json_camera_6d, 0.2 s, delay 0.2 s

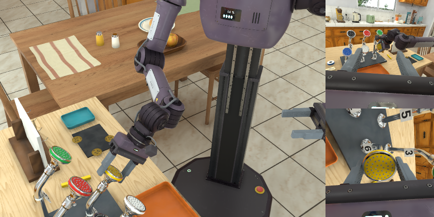R -148 190 1054, -59 80 13, -67 -40 -63, 64. L 332 38 946, -100 3 -4, -5 -62 78, 71. Camera 972, 0 -79 -62
{"right": {"position": [-0.148, 0.190, 1.054], "rotation": [0.452, 0.455, -0.767, -0.669, -0.395, -0.629], "gripper": 0.064}, "left": {"position": [0.332, 0.038, 0.946], "rotation": [0.003, -0.785, -0.620, -0.049, -0.619, 0.784], "gripper": 0.071}}

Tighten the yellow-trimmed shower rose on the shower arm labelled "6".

{"right": {"position": [-0.148, 0.190, 1.055], "rotation": [-0.052, 0.125, -0.991, -0.802, -0.596, -0.033], "gripper": 0.058}, "left": {"position": [0.332, 0.038, 0.946], "rotation": [0.003, -0.785, -0.619, -0.049, -0.619, 0.784], "gripper": 0.071}}
